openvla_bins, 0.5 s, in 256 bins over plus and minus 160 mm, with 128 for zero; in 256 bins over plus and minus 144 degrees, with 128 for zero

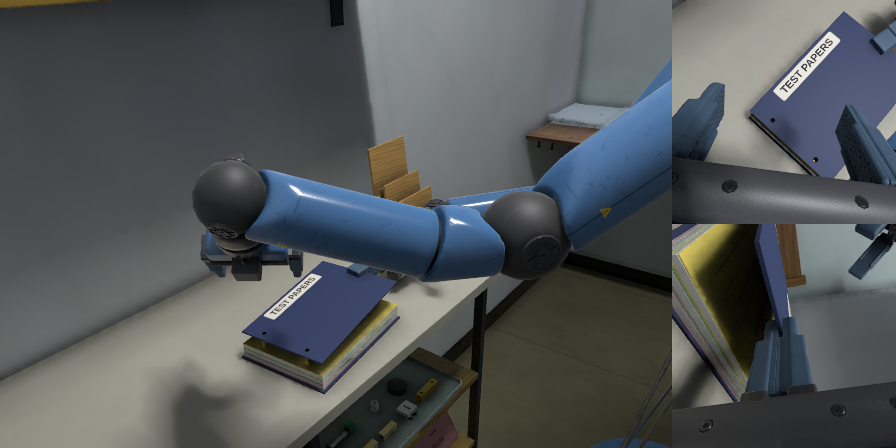R 37 84 957, -71 41 -57, -12 -87 -48, 2. L -106 57 774, 0 37 93, 100 0 0, 94. Base. Camera 1336, -5 -91 -41

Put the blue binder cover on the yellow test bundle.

127 137 131 128 128 128 1 128 128 128 128 128 128 255 128 128 128
